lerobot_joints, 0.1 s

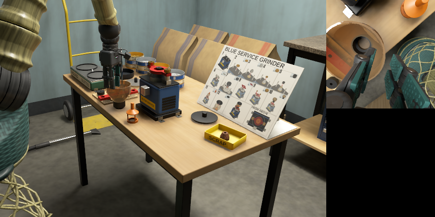R joints 150 -8 26 119 -12 -32 106, 584 31 136, 0 0 -100, -93 -37 0, 28. Torso joints 557. Base. Camera -153 -1059 611, 63 66 -41, 73 -68 2
{"j1.pos": 150.5, "j2.pos": -7.9, "j3.pos": 26.2, "j4.pos": 118.7, "j5.pos": -12.2, "j6.pos": -32.1, "j7.pos": 105.5, "grip.pos": 25, "t1.pos": 557.3, "forward.pos": 0.0, "left.pos": 0.0, "turn_left.pos": 0.0}

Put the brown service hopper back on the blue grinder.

{"j1.pos": 149.1, "j2.pos": -8.8, "j3.pos": 25.7, "j4.pos": 118.8, "j5.pos": -12.1, "j6.pos": -30.2, "j7.pos": 105.5, "grip.pos": 25, "t1.pos": 557.4, "forward.pos": 0.0, "left.pos": 0.1, "turn_left.pos": 0.0}
